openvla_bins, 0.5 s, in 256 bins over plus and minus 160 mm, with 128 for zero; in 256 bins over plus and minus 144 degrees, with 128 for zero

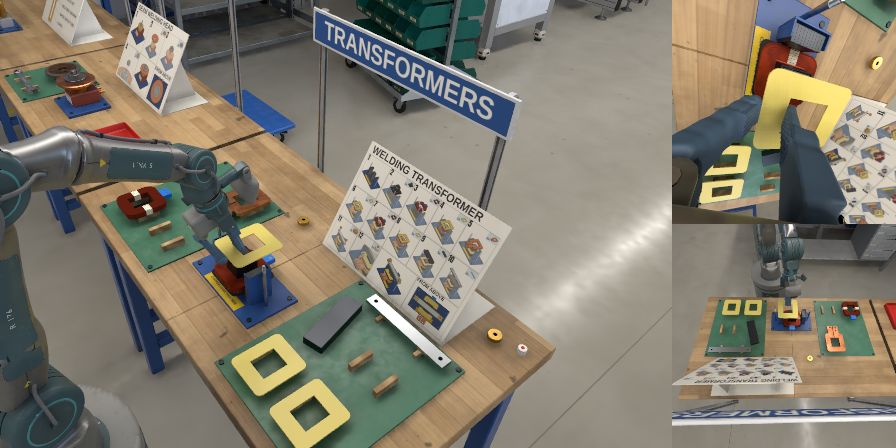R -220 50 1160, 20 63 75, 76 -58 30, 29. Base. Camera 929, 4 -77 -63

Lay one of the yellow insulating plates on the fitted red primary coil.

111 142 156 128 128 128 56 128 128 128
